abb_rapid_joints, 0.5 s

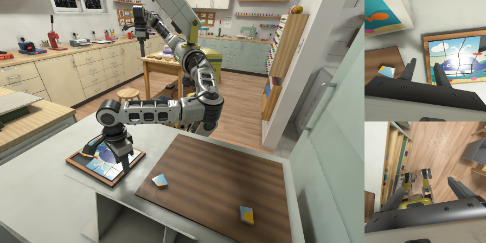R joints 135 49 -98 121 -51 98 -107, 298 -167 296, 0 0 -100, 0 -100 0, 110. L joints 51 78 -50 85 -97 91 35, 406 508 64, 0 -1 -100, 52 -86 1, 46. Torso joints 402. Base. Camera 306 934 510, -21 -81 -55, -97 22 4
T_ROB_R: MoveAbsJ [135.3,48.9,-97.6,121.2,-50.7,97.7,-107.0], vmax, fine, tool0;
T_ROB_R: g_MoveTo 110.0;
T_ROB_L: MoveAbsJ [51.5,78.3,-50.3,85.2,-97.1,91.0,35.3], vmax, fine, tool0;
T_ROB_L: g_MoveTo 45.6;
Set_torso [402.3];
Set_base [0.0,0.0,0.0];

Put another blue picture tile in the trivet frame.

T_ROB_L: MoveAbsJ [40.9,99.8,-55.7,94.4,-83.5,75.5,80.7], vmax, fine, tool0;
